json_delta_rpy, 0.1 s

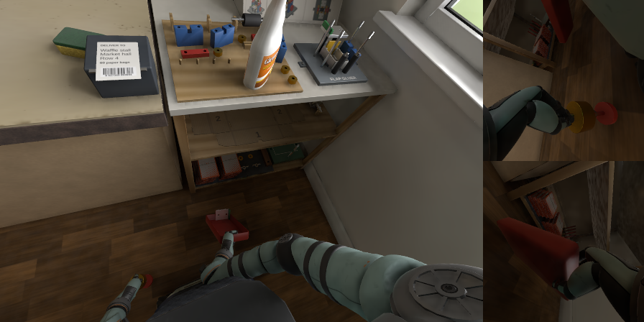R 331 -165 237, -2 -51 -86, 92 -35 18, 0, tips 14 31 103, 21 44 105, 2 42 102. L 303 243 158, 14 27 -95, -77 63 7, 0, tips 10 -36 103, 17 -35 103, 3 -46 107. Base. Head -22 36. Camera 313 -35 1059, 38 -30 -87, -33 -93 18

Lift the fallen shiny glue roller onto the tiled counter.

{"left": {"position": {"x": 0.1, "y": 0.2, "z": -0.4}}, "base": {"forward": 0.3, "left": 0.3, "turn_left": 0.1}}
